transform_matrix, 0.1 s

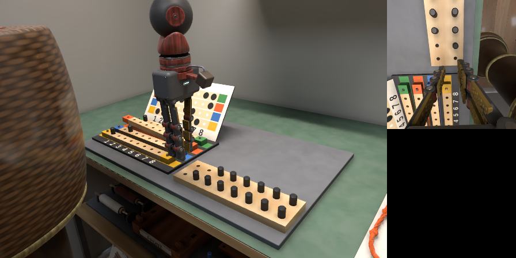R 296 -270 90, 0 0 -100, -97 26 0, 26. Camera -222 -579 386, 81 43 -39, 45 -89 -6
matrix: -0.258 -0.966 0.003 0.296 -0.966 0.258 0.003 -0.270 -0.004 -0.002 -1.000 0.090; gripper: 0.026

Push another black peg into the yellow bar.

matrix: -0.258 -0.966 -0.001 0.278 -0.966 0.258 -0.007 -0.307 0.007 -0.001 -1.000 0.082
